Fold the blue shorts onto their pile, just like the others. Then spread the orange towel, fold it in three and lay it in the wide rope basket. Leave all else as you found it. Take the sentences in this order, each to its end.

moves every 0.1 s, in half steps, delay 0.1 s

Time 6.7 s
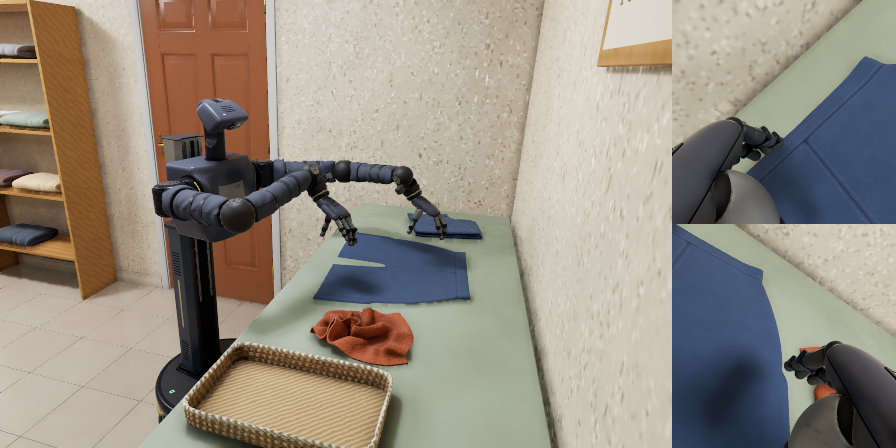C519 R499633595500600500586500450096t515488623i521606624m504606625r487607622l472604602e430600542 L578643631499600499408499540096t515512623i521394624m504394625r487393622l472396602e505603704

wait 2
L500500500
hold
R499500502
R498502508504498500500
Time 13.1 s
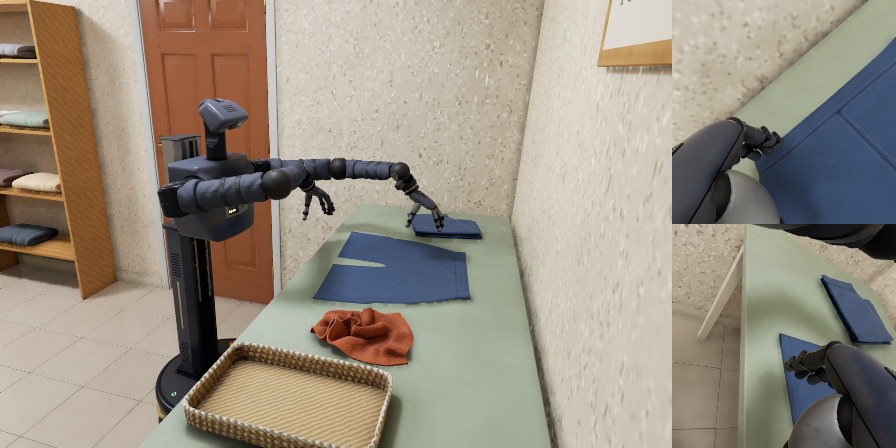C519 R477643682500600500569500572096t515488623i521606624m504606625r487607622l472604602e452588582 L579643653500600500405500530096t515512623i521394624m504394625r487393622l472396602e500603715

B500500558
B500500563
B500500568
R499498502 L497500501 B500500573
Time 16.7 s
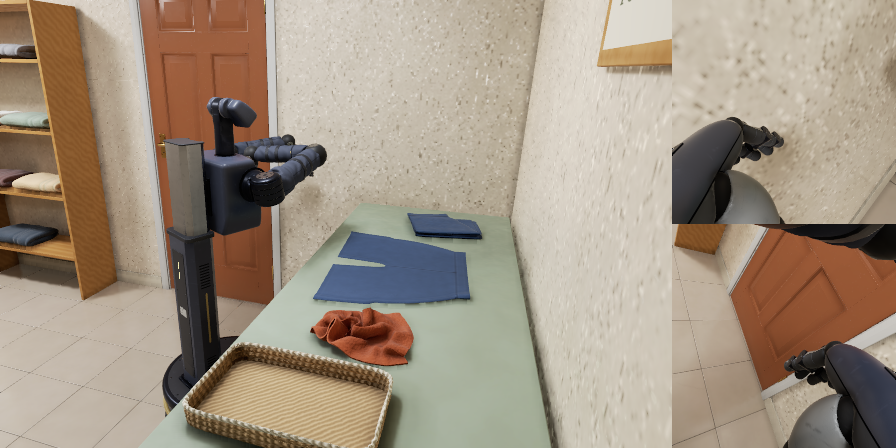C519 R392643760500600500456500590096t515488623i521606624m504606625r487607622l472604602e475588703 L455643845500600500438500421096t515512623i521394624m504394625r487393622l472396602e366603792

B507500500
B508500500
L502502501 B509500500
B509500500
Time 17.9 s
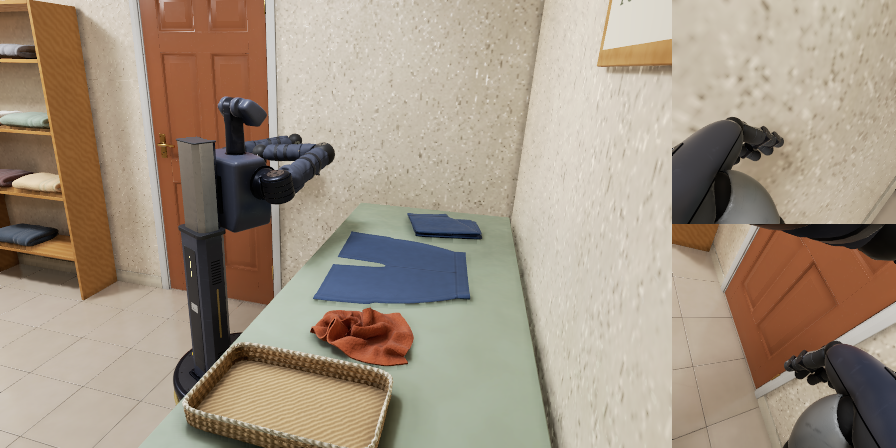C519 R400642768500600500456500590096t515488623i521606624m504606625r487607622l472604602e483588711 L463642853500600500438500421096t515512623i521394624m504394625r487393622l472396602e375603800

B510500500
B510500500
B510500500
B509500500
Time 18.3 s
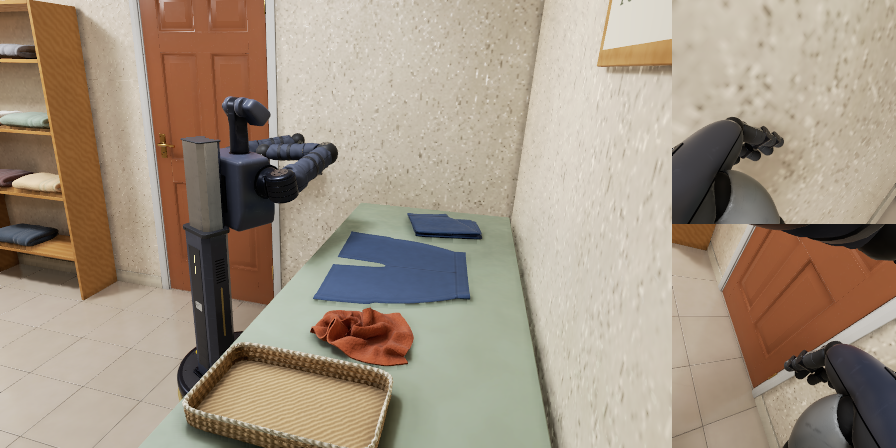C519 R403642771500600500456500590096t515488623i521606624m504606625r487607622l472604602e487588714 L466642857500600500438500421096t515512623i521394624m504394625r487393622l472396602e378603803

B508500500
B507500500
B507500500
B506500500
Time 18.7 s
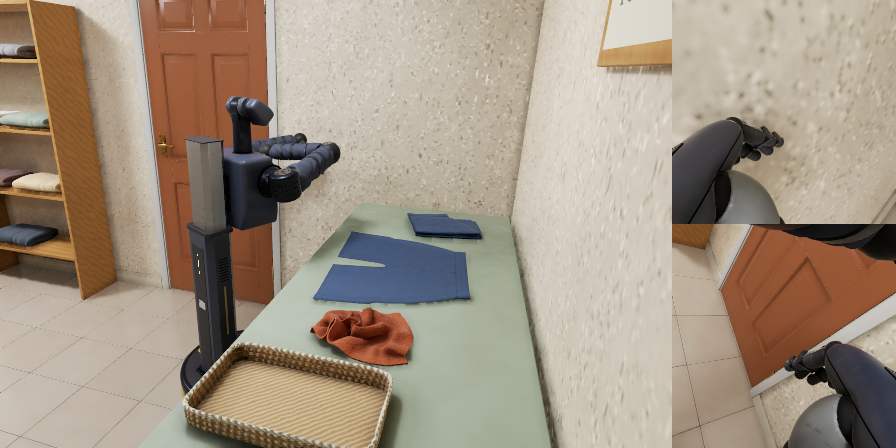C519 R405642773500600500456500590096t515488623i521606624m504606625r487607622l472604602e489588717 L469642859500600500438500421096t515512623i521394624m504394625r487393622l472396602e380603806

B505500500
B504500500
B503500500
hold
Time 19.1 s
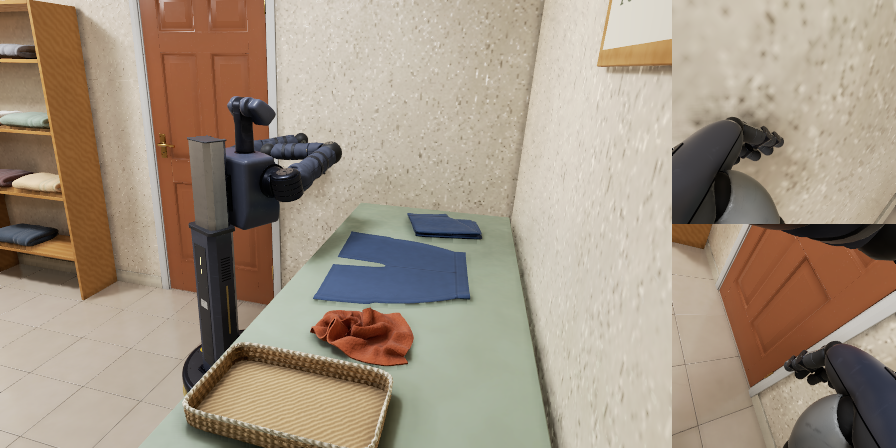C519 R407642775500600500456500590096t515488623i521606624m504606625r487607622l472604602e491588718 L470642860500600500438500421096t515512623i521394624m504394625r487393622l472396602e382603807

B501500500
hold
B501500500
B502500500
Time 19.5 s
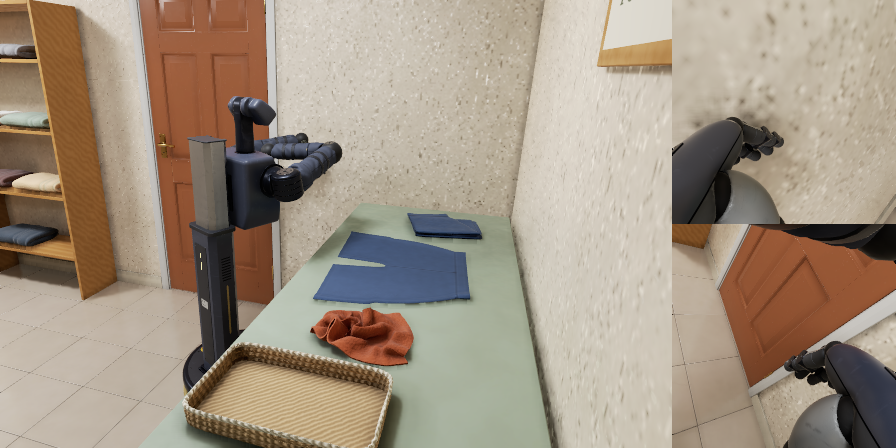C519 R407642775500600500456500590096t515488623i521606624m504606625r487607622l472604602e491588719 L470642861500600500438500421096t515512623i521394624m504394625r487393622l472396602e382603808

B504500500
B504500500
B504500500
B505500500
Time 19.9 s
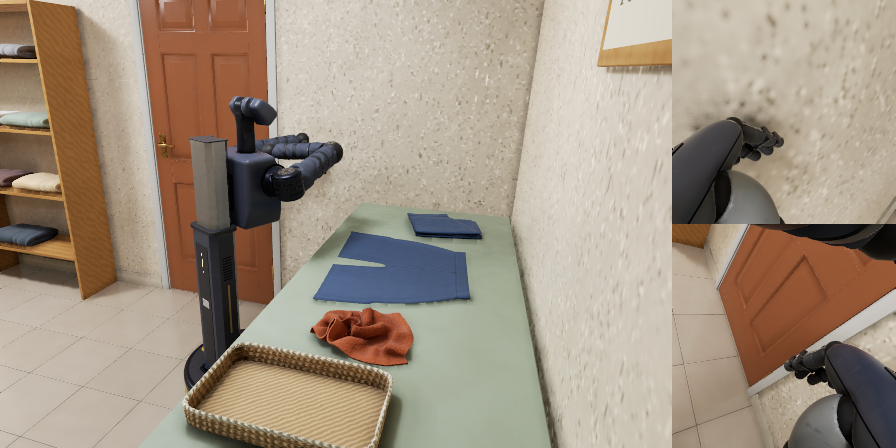C519 R408642776500600500456500590096t515488623i521606624m504606625r487607622l472604602e492588720 L471643862500600500438500421096t515512623i521394624m504394625r487393622l472396602e383603809

B505500500
B505500500
B505500500
B504500500
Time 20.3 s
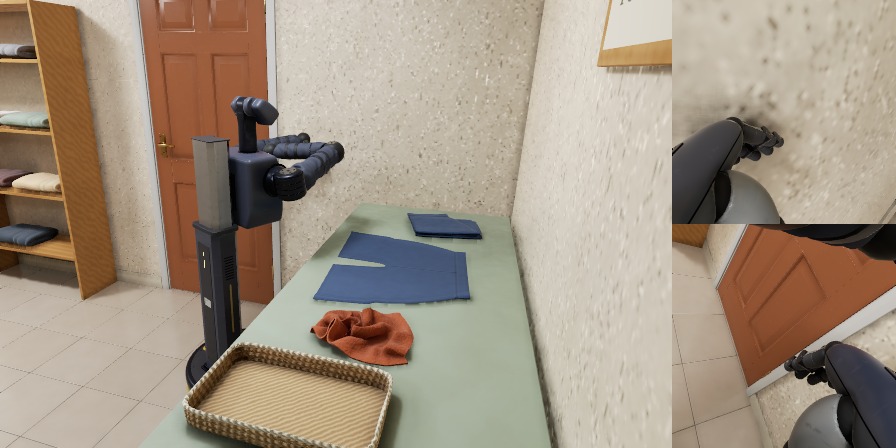C519 R410642778500600500456500590096t515488623i521606624m504606625r487607622l472604602e493588721 L473642863500600500438500421096t515512623i521394624m504394625r487393622l472396602e385603810

B503500500
B502500499
hold
hold
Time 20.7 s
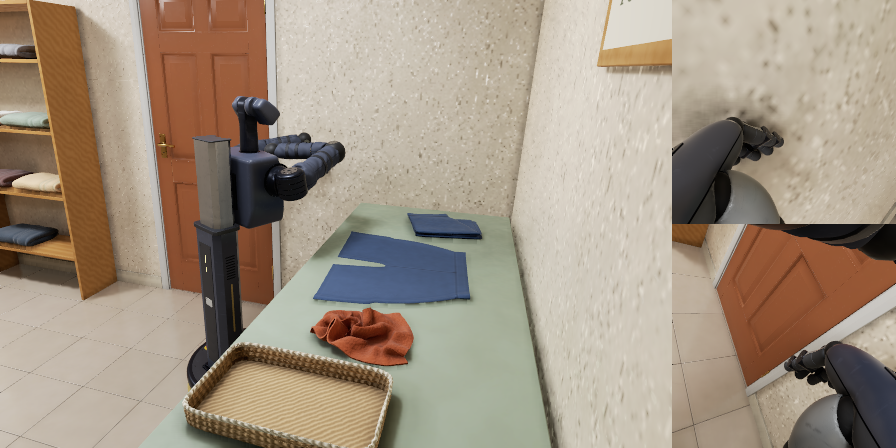C519 R410642779500600500456500590096t515488623i521606624m504606625r487607622l472604602e494588722 L474642864500600500438500421096t515512623i521394624m504394625r487393622l472396603e386603811

hold
Ll500499499
hold
hold
hold
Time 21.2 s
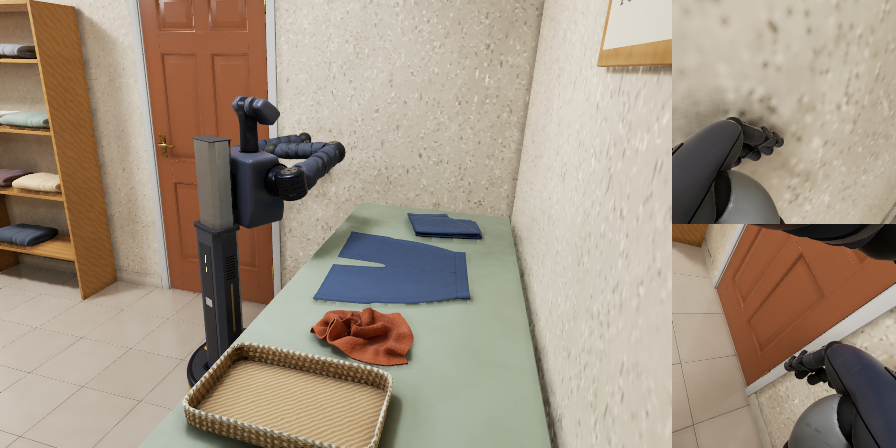C519 R411642779500600500456500590096t515488623i521606624m504606625r487607622l472604602e494588722 L474642864500600500438500421096t515512623i521394624m504394625r487393622l473398604e386603811

hold
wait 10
L482496483
L464494463
L447490448
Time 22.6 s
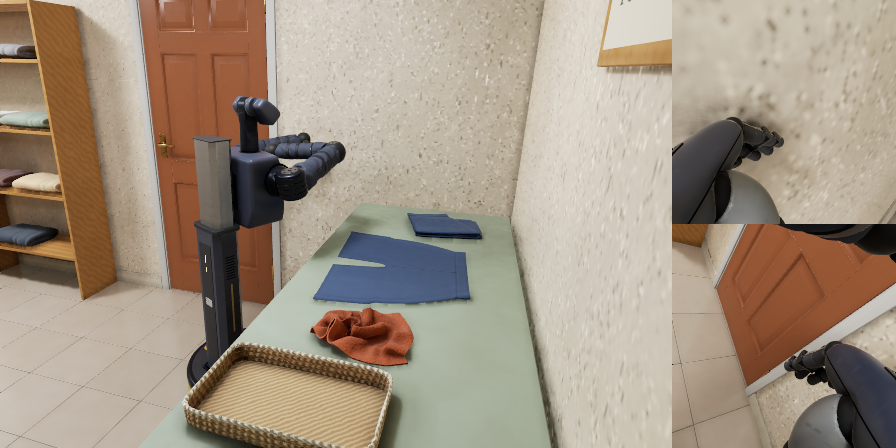C519 R411642779500600500456500590096t515488623i521606624m504606625r487607622l472604602e494588722 L472642862500600500438500421096t515512623i521394624m504394625r487393622l473399604e384603812

L440488440
L434488434
L432490431e415492490
L432490431
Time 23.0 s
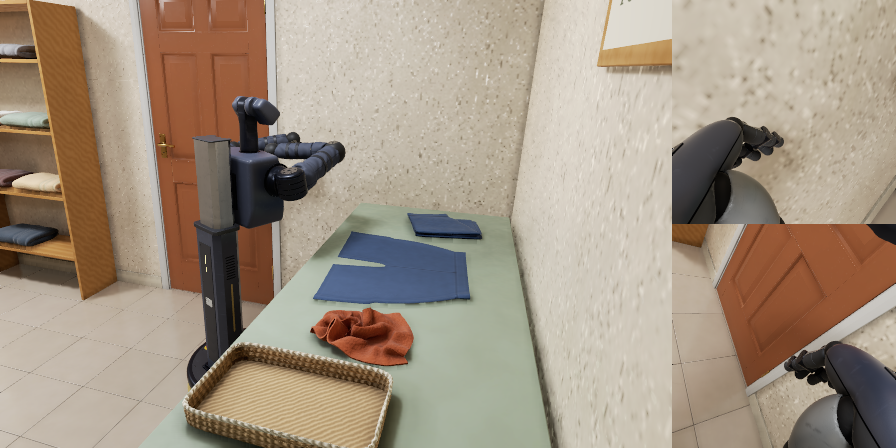C519 R410642779500600500456500590096t515488623i521606624m504606625r487607622l472604602e494588722 L459640849501600501438501421096t515512623i521394624m504394625r487393622l473399604e367604811

L436488435
L447490444
L457492454
L476496474
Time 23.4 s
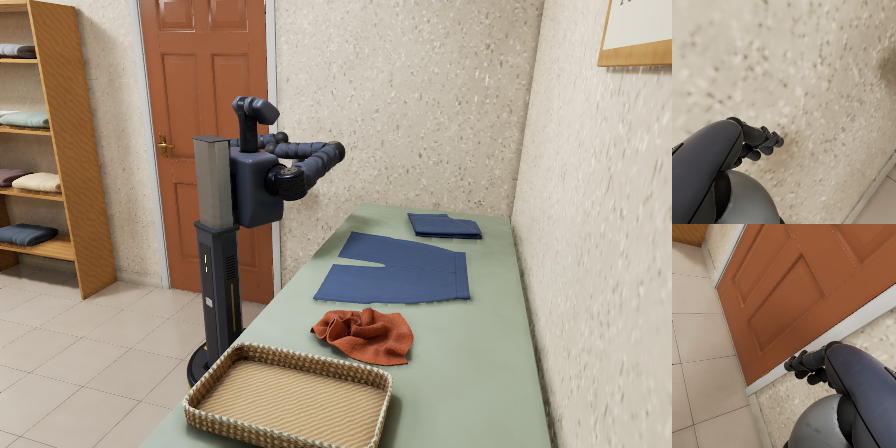C519 R410642779500600500456500590096t515488623i521606624m504606625r487607622l472604602e494588722 L446638836501600501438501421096t515512623i521394624m504394625r487393622l473399604e352603808

hold
hold
hold
hold
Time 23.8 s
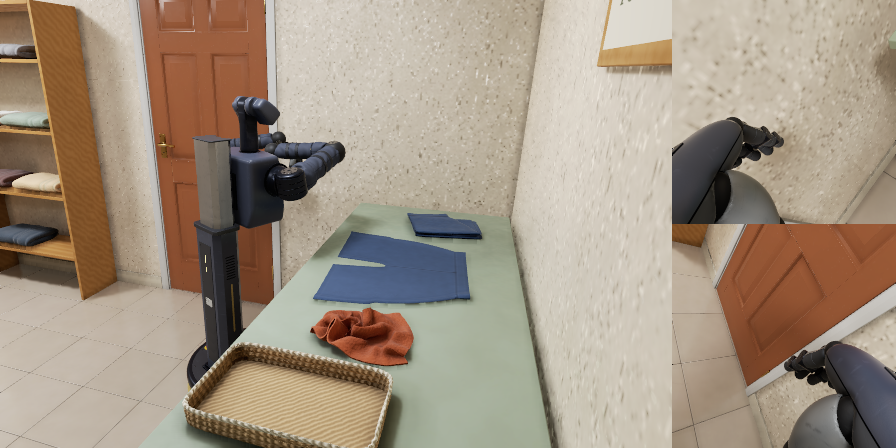C519 R411642779500600500456500590096t515488623i521606624m504606625r487607622l472604602e494588722 L444637834500600500438500421096t515512623i521394624m504394625r487393622l473399604e349603807

hold
B504500500
B517500500
B533500500
B545500500
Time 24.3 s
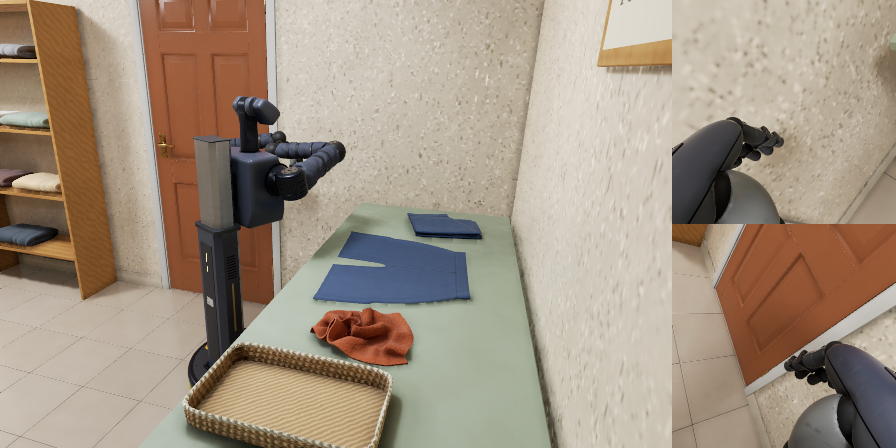C519 R412642780501600500456500590096t515488623i521606624m504606625r487607622l472604602e496588724 L445637835501600500438501421096t515512623i521394624m504394625r487393622l473399604e351603809

B549500501
L502502501 B545500501
B532500501
B515500500
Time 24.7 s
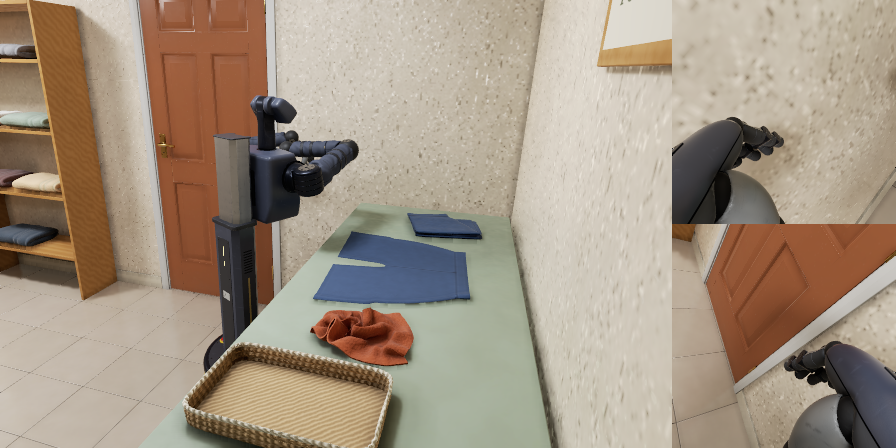C519 R426643795500600500456500590096t515488623i521606624m504606625r487607622l472604602e510588738 L460638850500600500438500421096t515512623i521394624m504394625r487393622l473399604e364603823

B503500497
B499500490
B499500481
B500500473
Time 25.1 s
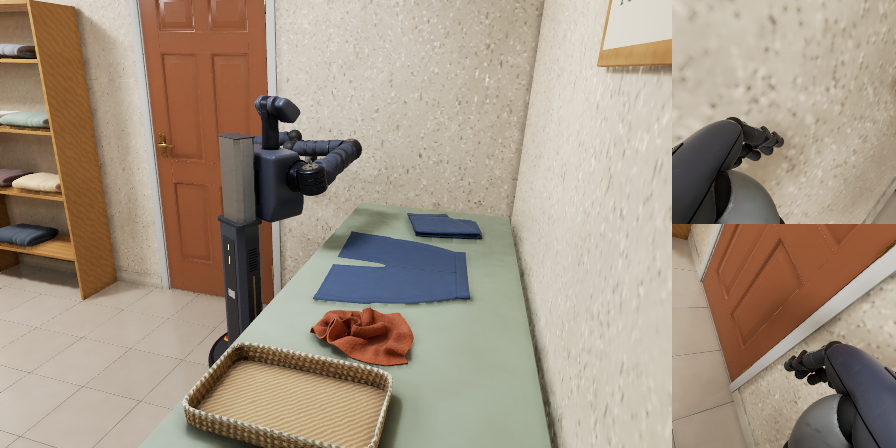C519 R429642797500600500457500590096t515488623i521606624m504606625r487607622l472604602e513588740 L463637852501600500438500422096t515512623i521394624m504394625r487393622l473399604e368603826

L506502501 B500500466
R503500499 B500500459
B500500452
L501498498 B500500446
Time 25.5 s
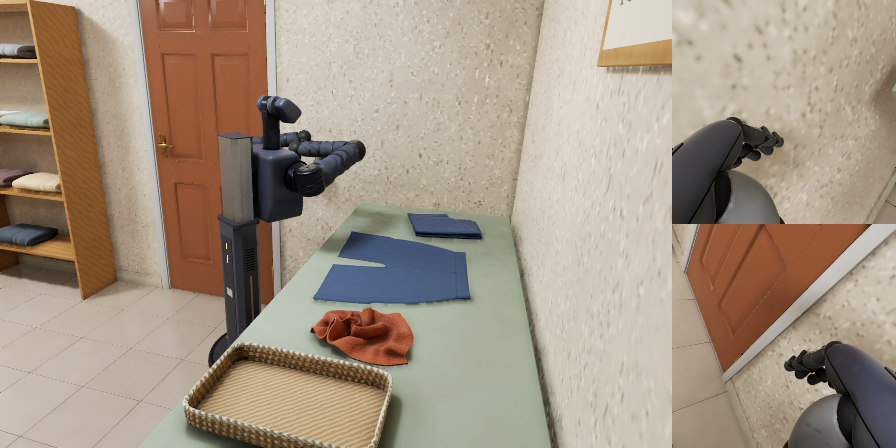C519 R439643796500600500466500594096t515488623i521606624m504606625r487607622l472604602e517588731 L479638847500600500430500428096t515512623i521394624m504394625r487393622l473399604e381603831

B500500441
L503500499 B500500435
R501498498 B500500430
B500500426
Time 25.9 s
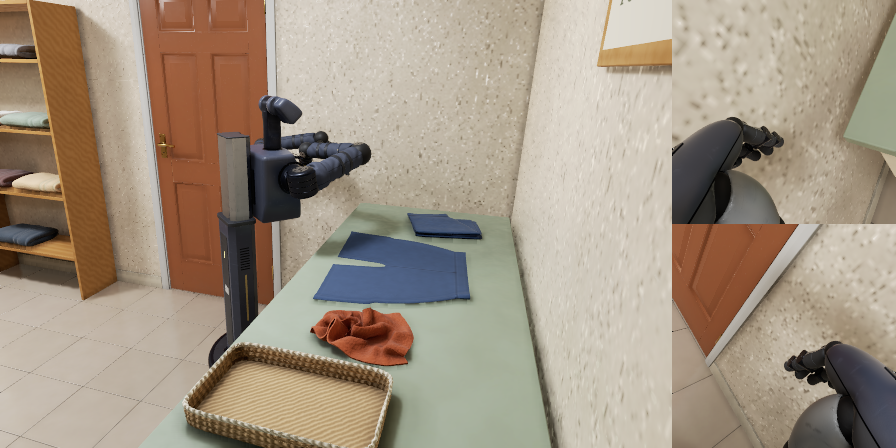C519 R456643792500600500483500599096t515488623i521606624m504606625r487607622l472604602e521588714 L504637835500600500419500441096t515512623i521394624m504394625r487393622l473399604e405603836

B500500423
L501500498 B500500419
B500500417
B500500416
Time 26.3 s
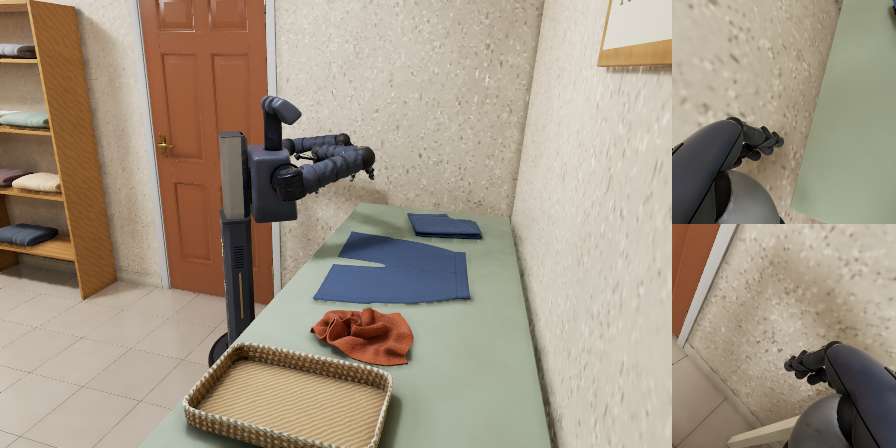C519 R477642781500600500506500600096t515488623i521606624m504606625r487607622l472604602e523588691 L534637813500600500408500461096t515512623i521394624m504394625r487393622l473399604e438603836

B500500415
B500500415
B500500415
B500500417
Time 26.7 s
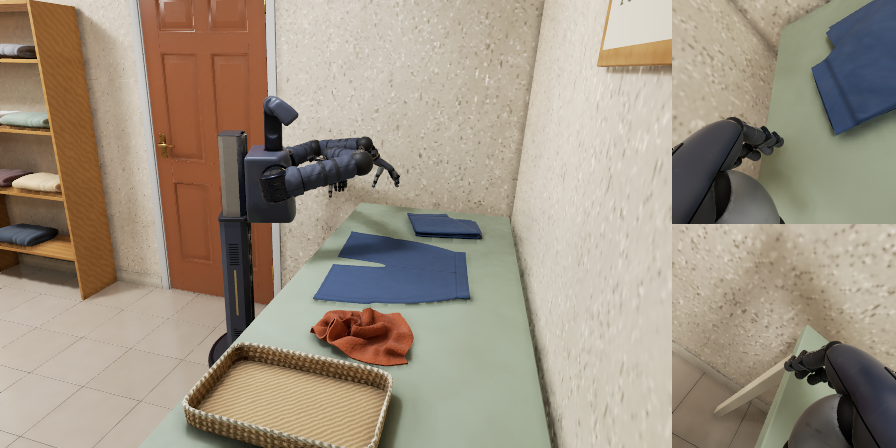C519 R497642765500600500530500595096t515488623i521606624m504606625r487607622l472604602e518588666 L559637781500600500401500486096t515512623i521394624m504394625r487393622l473399604e472603828

B500500419
B500500423
B500500426
B500500430
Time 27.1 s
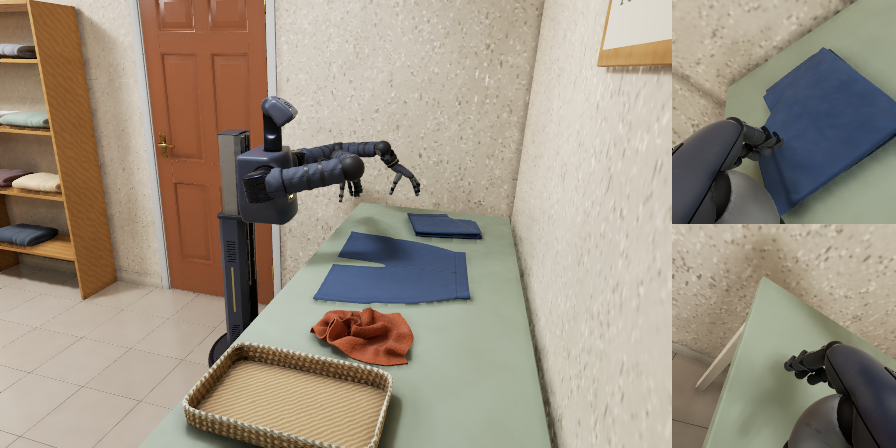C519 R511642745500600500552500585096t515488623i521606624m504606625r487607622l472604602e508588643 L576637745500600500400500510096t515512623i521394624m504394625r487393622l473399604e502603812

B500500435
B500500441
B500500447
L499500502 B500500453
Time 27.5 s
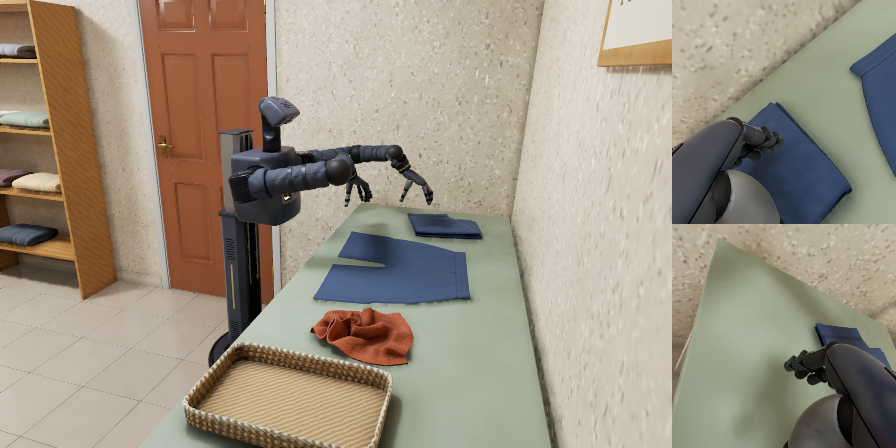C519 R519642726500600500568500573096t515488623i521606624m504606625r487607622l472604602e496588628 L582637714500600500404500529096t515512623i521394624m504394625r487393622l473399604e524603794

B500500460
R499500502 L499500502 B500500468
B500500475
L500498504 B500500482
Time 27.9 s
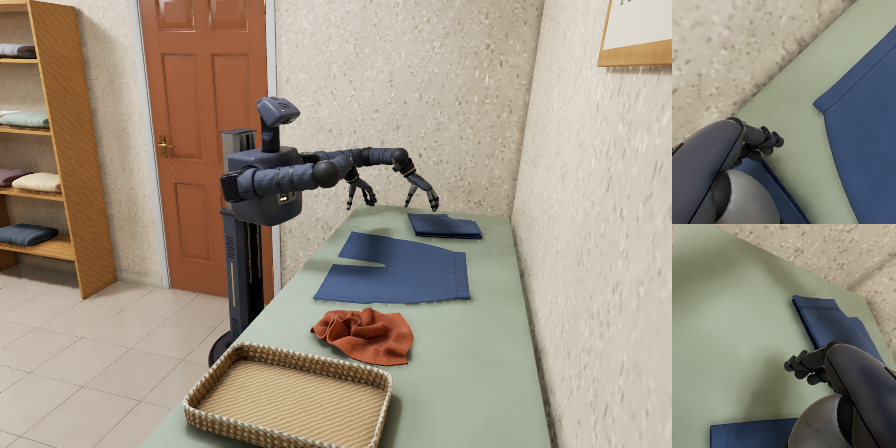C519 R522642714500600500576500564096t515488623i521606624m504606625r487607622l472604602e488588619 L583637695500600500409500541096t515512623i521394624m504394625r487393622l473399604e535603781

R499500502 B500500490
hold
L499500502
hold
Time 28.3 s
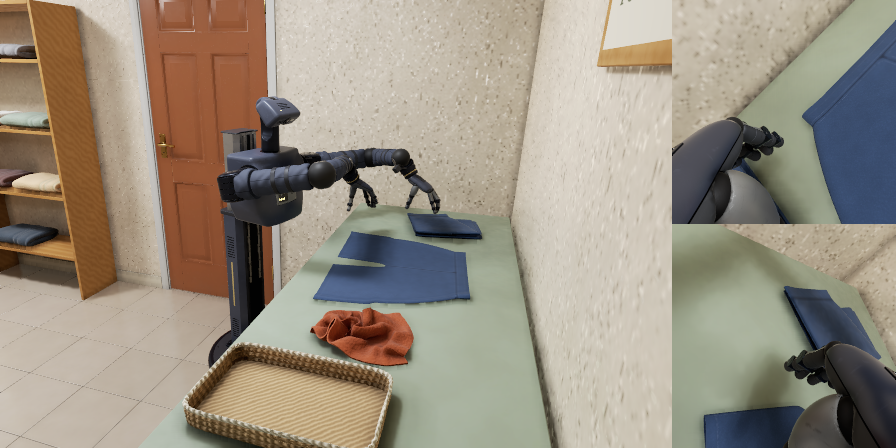C519 R522642711500600500579500562096t515488623i521606624m504606625r487607622l472604602e485588617 L583637689500600500410500544096t515512623i521394624m504394625r487393622l473399604e537603777

hold
hold
R498506499t500507501i500493501m500492500r500493500l500495503 L509502492t500493501i500507501m500508500r500508500l500507504
R498512499t500512501i500488501m500488500r500488500l500491505 L519506483t500489501i500512501m500512500r500512500l500511505
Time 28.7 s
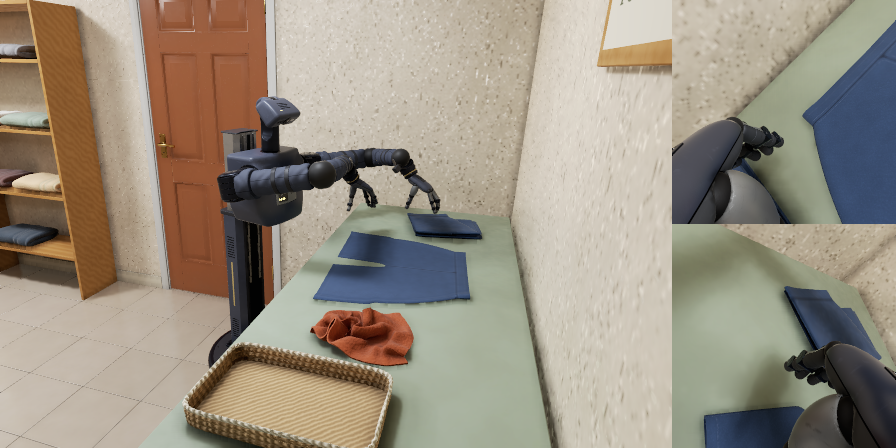C519 R522642711500600500579500562096t515488623i521606624m504606625r487607622l472604602e485588617 L583637690500600500410500544096t515512623i521394624m504394625r487393622l473399604e537603777

R498516499t500512501i500487501m500488500r500488500 L525510477t500487501i500513501m500512500r500512500l500511505
R499516497500502500500t500512500i500488500m500488500r500488500l501490504 L528514475500502500500t500487500i500512500m500512500r500512500l500512502
R497520498t500512500i500489500m500488500r500488500l501490503 L533516471t500488500i500511500m500512500r500512500l500510501
R497524498t500513500i500489500m500488500r500488500l501491502e504526498 L537518468t500487500i500511500m500512500r500512500l500503500
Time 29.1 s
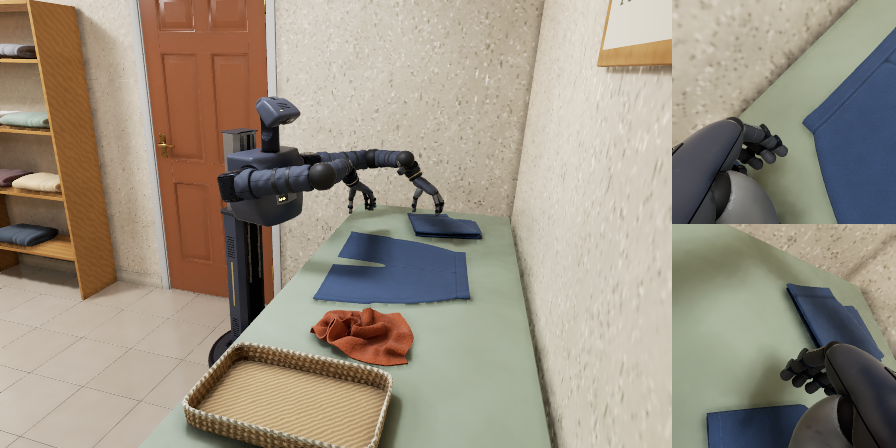C519 R522645711500600500579500561075t515501624i521591626m504593625r488593622l472595607e485589617 L588639686500600500410500544075t515498624i521409626m504407625r488407622l473412610e540604773

R497524498t500502500i500499500m500497500r500494500l500494501e505538496 L540522467t500499500i500501500m500503500r500506500
R497524498500502500500t500509500i500497500m500499500r500495500l500494500e503536495 L542526464501502498500t500491500i500503500m500501500r500505500l500500499
R497526498t500501500i500497500m500497500l500497500e504536498 L543530462t500498500i500503500m500503500r500503500
R497528498500502500500t500504500m500495500r500496500l500496500e502534497 L544534463500502500500t500496500m500505500r500504500l500503500
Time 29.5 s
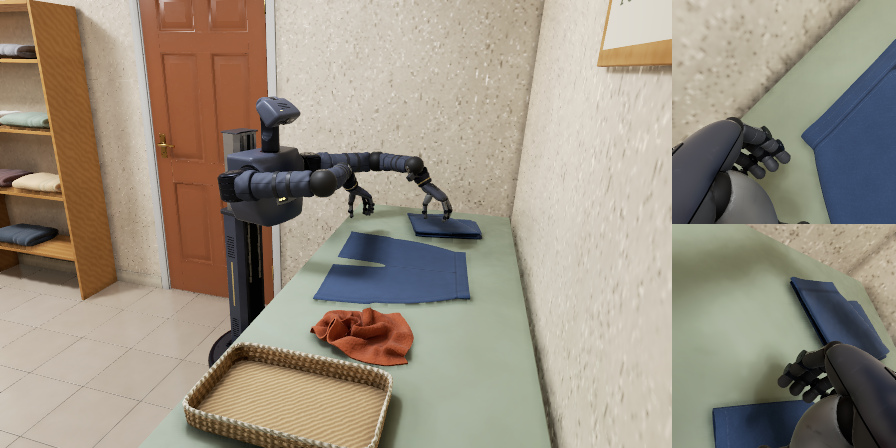C519 R521651710500600500580500561058t515511624i521584626m504584625r488582622l473584609e486596616 L597644679500600500411500545058t515489624i521416626m504416625r488418622l473416610e544605764

R497526498t500502500i500496500m500495500e500532496 L543534465t500498500i500504500m500505500
R497526498t500509499i500496499m500498499e502540497 L542538464t500491499i500504499m500502499e512514451
R499522497501502498500t501520497i500490499m500496499e500536496 L541536466499502497500t501480497i500510499m500504499e510506455
R497524498t500503500i500497500m500498500e499530495 L537536468t500501500i500501500m500501500
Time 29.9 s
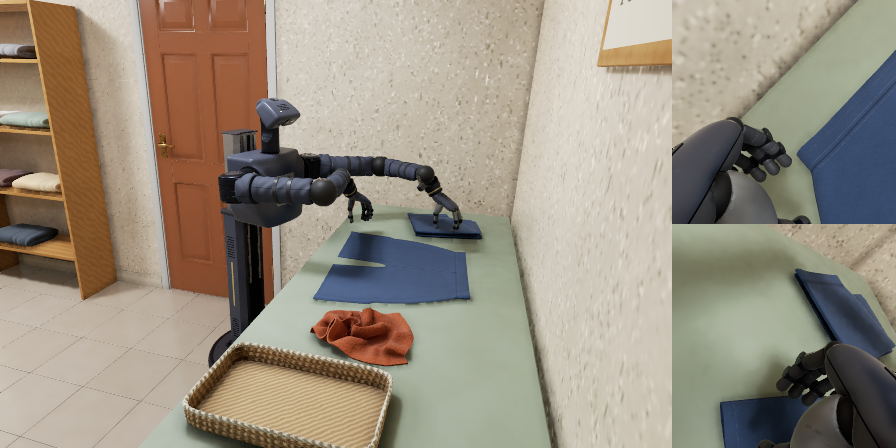C519 R521656710500600500580501560047t515517624i521578625m504579625r488579622l473580609e486603616 L606652671499600500411499546047t515483624i521422625m504421625r488422622l473419609e547608754

R495524497500502500500t500493501i500502501m500500501e498536496 L533538471i500498501
R498516499e498530496 L532532472500500500500
R498514499i500503500m500501500e497530501 L527530477i500498500
R498516499t500498500e497532498 L520528481
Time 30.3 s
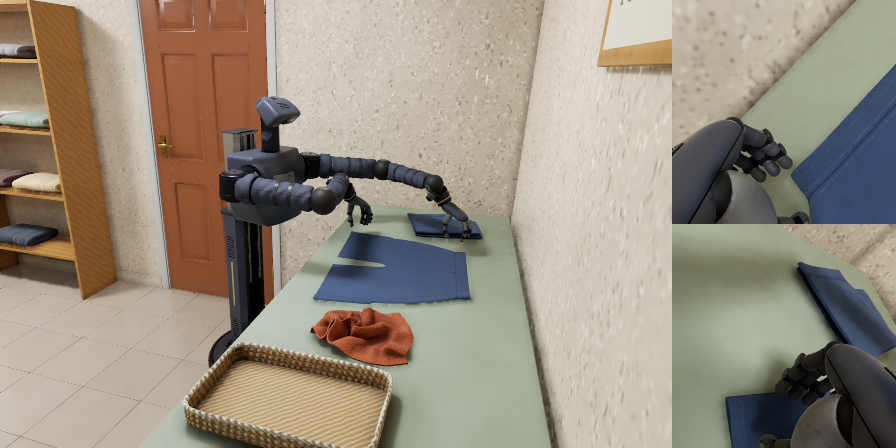C519 R520661710500600500581500559044t515518625i521576626m504578625r488578622l473580609e486610615 L614659664500600500412500547045t515483624i521423626m504423625r488422622l473419609e549610744

L513512489
hold
L499498502
hold
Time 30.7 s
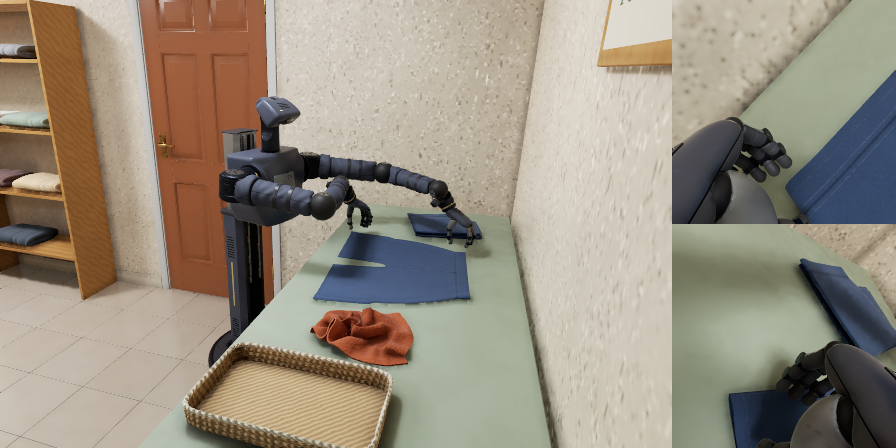C519 R520663709500600500581500559047t515516625i521577625m504578625r488578622l473580609e486614615 L617663662500600500412500547046t515484624i521423625m504423625r488422622l473419609e549612739

R498502499 L500502500500502500500
R500506500 L500508500
R502514501e497524501 L497514501
R501520503e495538504 L495518501
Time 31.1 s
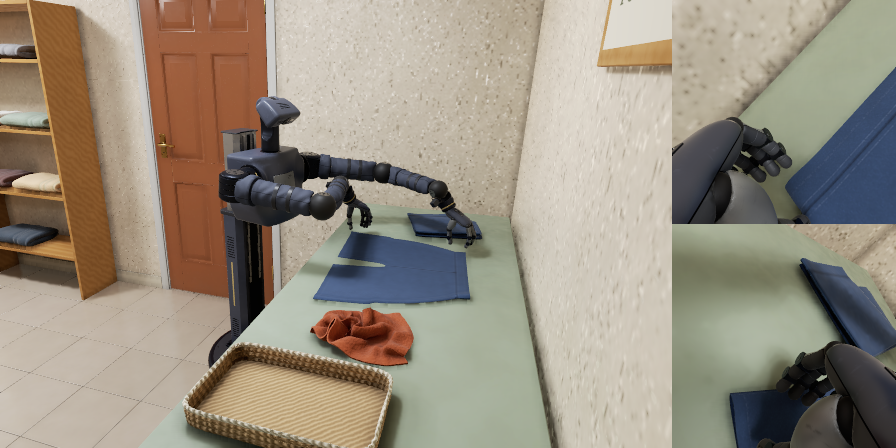C519 R520663709500600500581500559047t515516625i521577625m504578625r488578622l473580609e485614615 L617664662500600500412500548047t515484624i521423625m504423625r488422622l473419609e549613739

R501524503e494540506 L494522503
R503524502e494536503 L494524503
R503524502e494532506 L494526503
R502522504e494530506 L496522502
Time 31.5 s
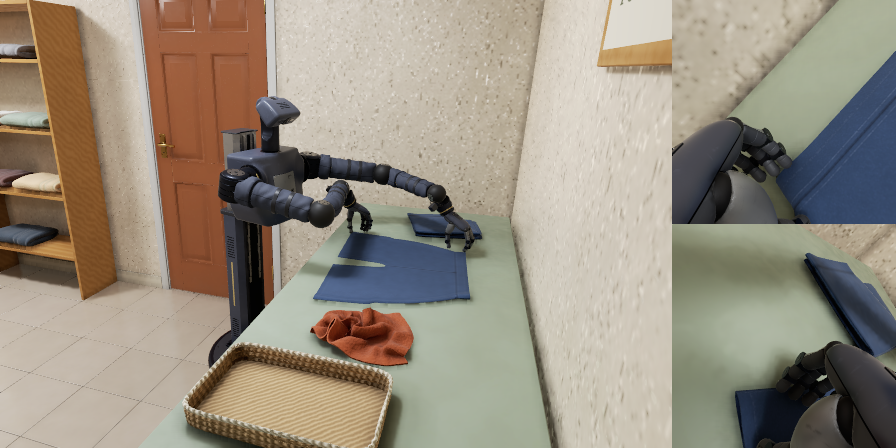C519 R521668710500600500581500559047t515516625i521577625m504578625r488578622l473580609e484622616 L616668663500600500412500548047t515484624i521423625m504423625r488422622l473419609e549615741

R501518503e494528503 L497516501
R500510500 L497510501
hold
R500500500500502500500
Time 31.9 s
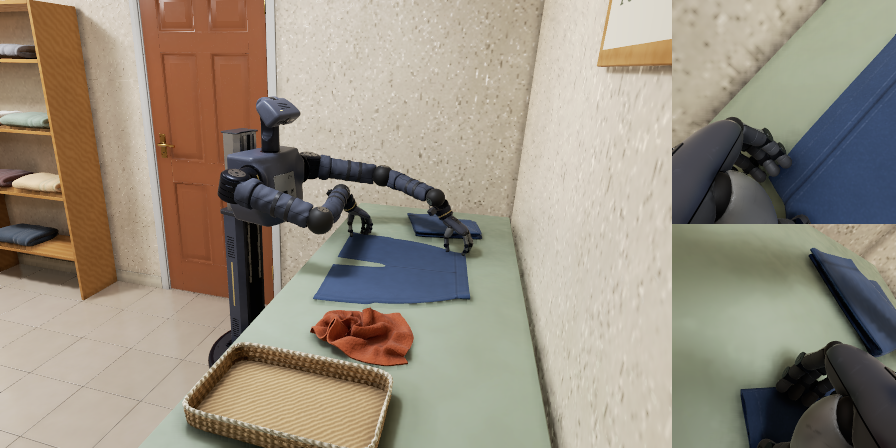C519 R521672710500600500581500559047t515516625i521577625m504578625r488578622l473580609e483627617 L615672663500600500412500548047t515484624i521423625m504422625r488422622l473419609e548616741

hold
hold
R500504500 L500504500
R500506500 L500506500
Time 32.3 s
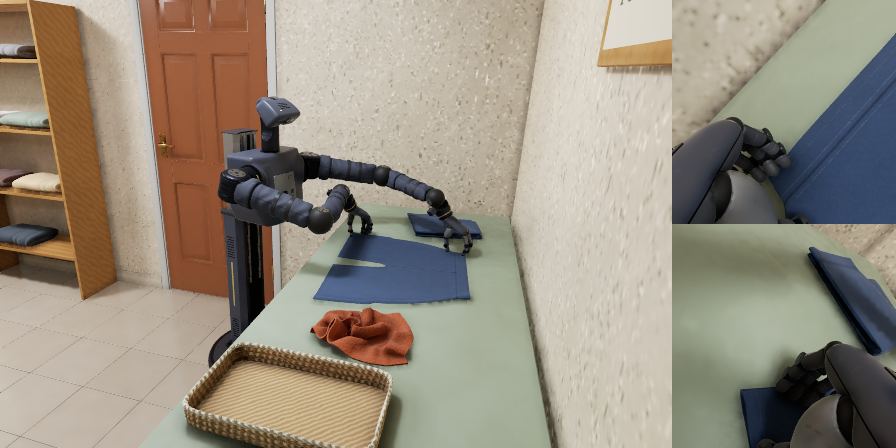C519 R521672710500600500581500558047t515516625i521577625m504578625r488578622l473580609e483627617 L615672663500600500412500548047t515484624i521422625m504422625r488422622l473419609e548616741

hold
hold
Rt500505500i500495500m500495500r500495500l500496500 L498504499t500495500i500505500m500505500r500505500l500504500
R503504499 L497504501
Ri500495500r500495500l500496500 L497504501t500495500i500505500r500505500
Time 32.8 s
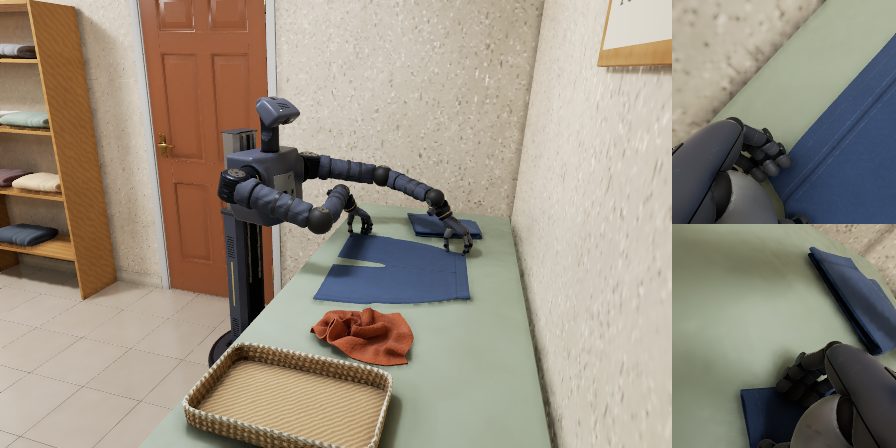C519 R521672711500600500581500558046t515516624i521576625m504577625r488578622l473579609e483628617 L615672663500600500412500548046t515483624i521423625m504423625r488423622l473420610e548616741

R503504499t500505500i500495500m500495500r500495500l500496500 L496504502t500496500i500505500m500505500r500505500l500503500
R503504499t500505500i500495500m500495500r500495500l500496500 Lt500496500i500505500r500505500l500504500
Rt500505500i500495500r500495500l500496500 L496504502t500496500i500505500m500504500r500505500
R503504499t500506500i500495500m500495500r500495500l500496500 Lt500496500i500506500m500505500r500505500l500504500
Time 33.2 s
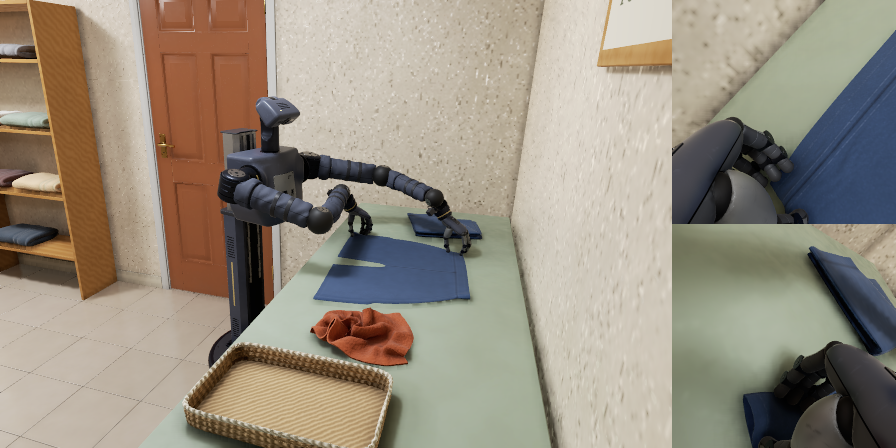C519 R521672710500600500581500558037t515519625i521570625m504571625r488571622l473574609e483628617 L614672663500600500412500548034t515478624i521429626m504429625r488430622l473425609e548616742

R504504498t500506500i500495500m500495500r500495500l500496500 L496504502t500495500i500506500r500505500l500504500
Rt500507500i500494500m500495500r500495500l500495500 Lt500495500i500506500m500505500r500505500l500504500
R503504499t501508500i500494500m500495500r500495500l500495500 L496504502t500495500i500507500m500505500r500505500l500505500
R504504500t501508499i500494500m500495500r500495500l500495500 Lt500494499i500507499r500505500l500505500
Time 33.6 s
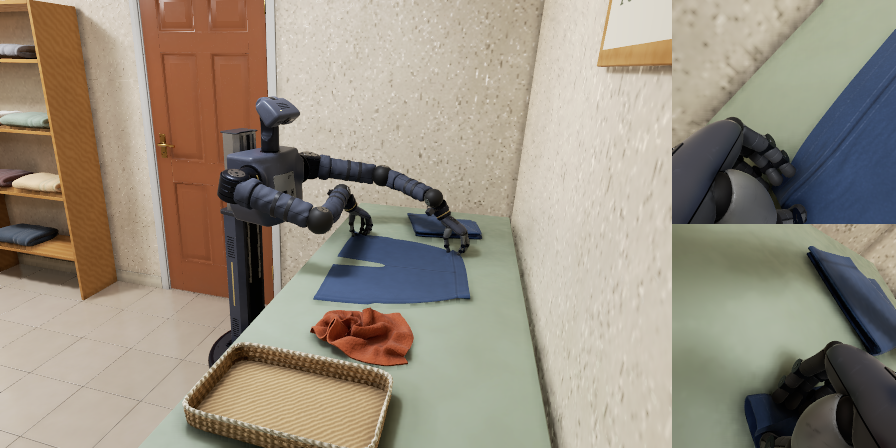C519 R522672710500600500581500558028t514522625i521564626m504566625r488565622l472569609e483627617 L614672663500600500412500548025t515474625i521434626m504434625r488436622l473430609e548616742

Rt501508499i500494500m500495500r500494500l500494500 Li500507499m500505500r500505500l500505500
R503504499t500508499i500494500m500494500r500494500l500494500 L498504503t500495499i500507499m500505500r500505500l500506500
R503504499i500494500m500494500r500494500l500494500 L496504502t500496500m500505500r500505500l500506500
Rt500506500i500493500m500494500r500494500l500494500 L496504502t500496500i500505500m500505500r500505500l500506500
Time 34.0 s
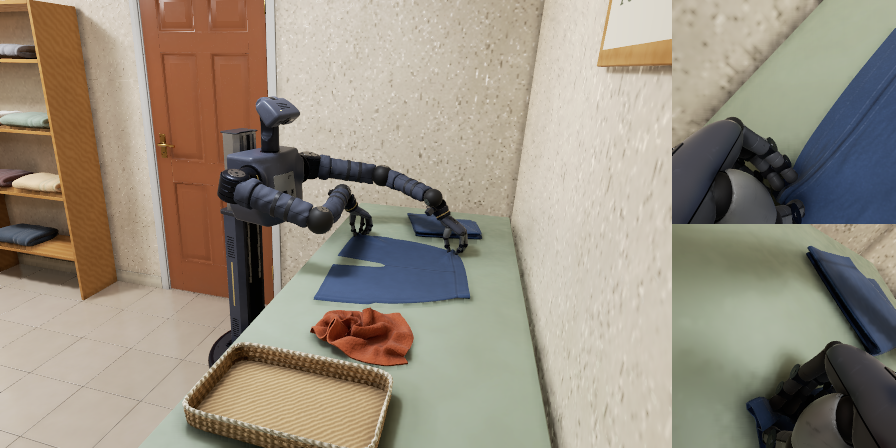C519 R522672710500600500581500558015t515528625i521557626m504561626r488558622l472562609e483627617 L613672663500600500412500548015t515470624i521441626m504440625r488442622l472436610e548616743

R503504499t501506500i500493499m500494500r500494500l500494500 Lt500496500i500505500m500505500r500506500l500506500
Rt501507499i500493498m500494499r500494500l500494500 L497504501t500494500i500506500m500505500r500506500l500506500
Rt501508499m500494499r500494499l500494500 L496504502i500507500m500506500r500506500l500506500
Rt501508499m500494499l501494500 Lt500493499i500507498m500506499r500505500l500506500
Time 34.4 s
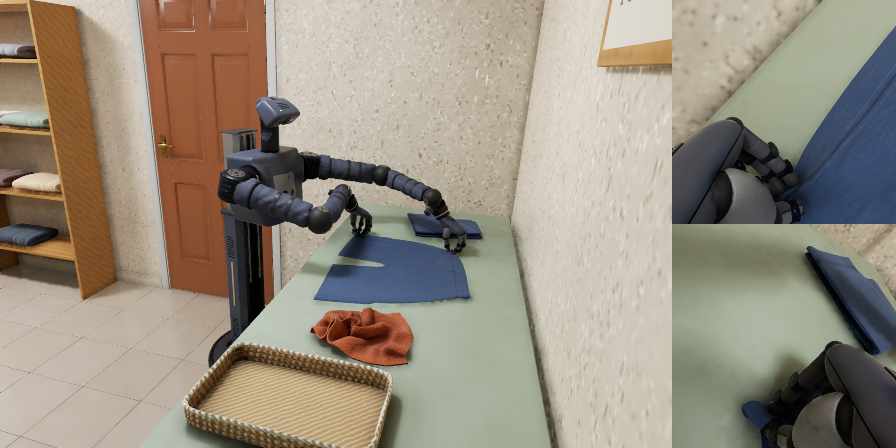C519 R523672710500600500581500558004t514532625i521550625m504554626r487551622l472554610e483627617 L612672663500600500412500548009t515468625i521445626m504445626r488449622l472444610e548616743

Rt501503500m500494500 Lt499492499i500507498m500507499l500505500
Rt501508498m500498499r500499500 Lt499495499i500504499m500503499
Rt502521493i499491497m501496498 Lt500483495i499509497m500505497
Rt504532486i498485493m501493495 Lt502471488i498515493m501508495
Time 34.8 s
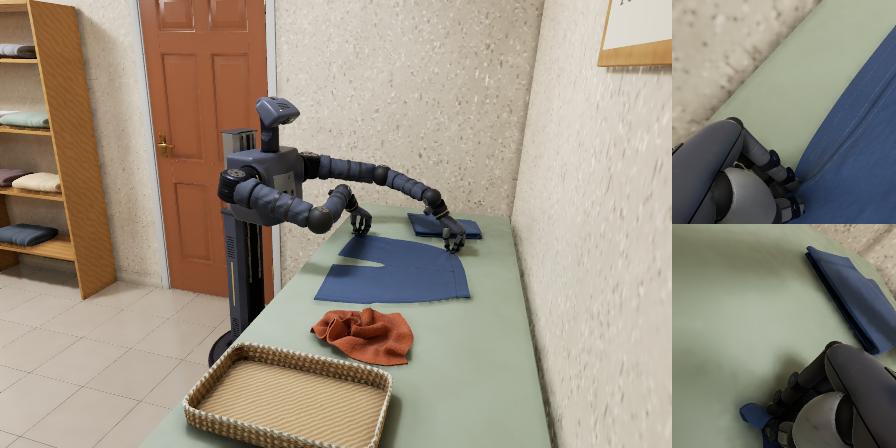C519 R523672710500600500581500558000t514534625i521549625m504550626r487547622l473549610e483627617 L612672663500600500412500548004t516468626i522449626m504448626r488453622l472450610e548616744

Rt505534484i497483492m501492495 Lt503463483i497520490m501511494
hold
Lt503465484
Rt505532485m500491496 Li497520491
R499500497i496483492 L501502498
R499490490 L500494496
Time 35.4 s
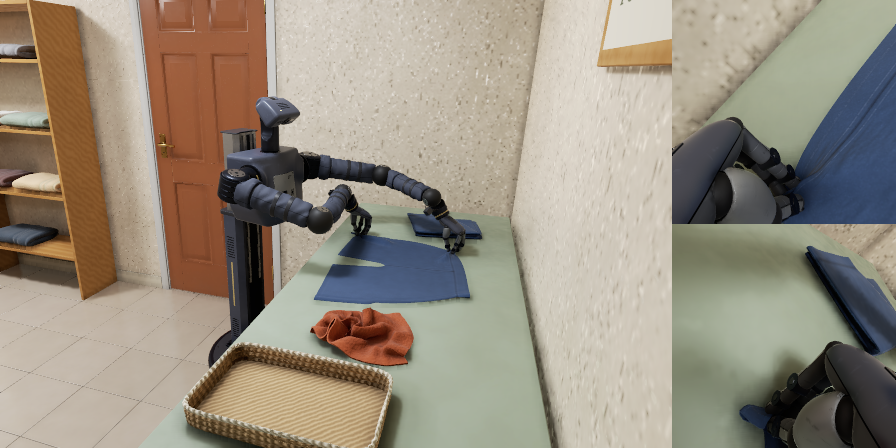C519 R523672710500600500581500558000t514538624i523549625m504550625r487547622l473548610e483627617 L612672664500600500412500548002t516465625i522449626m504448626r488453622l472451610e548616744

R498478483503500499500t505532485 L499486490
R495468476i497482491 L498480483503500499500
R492462470503502499500m502491495 L496474479
R491456463503502499500 L495470476503502499500
